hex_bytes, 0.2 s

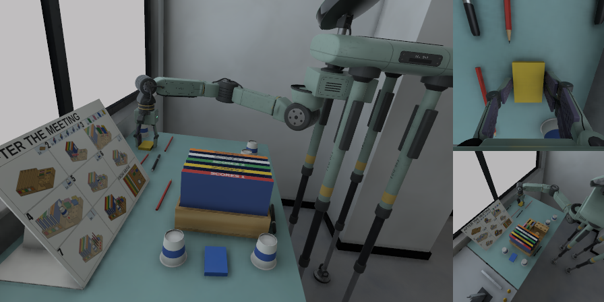R -292 470 1045, 0 100 0, -100 0 4, 57. Base. Camera 1269, 4 41 91, 99 -10 0

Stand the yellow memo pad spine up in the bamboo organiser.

80A7FA70F800800800859800800800
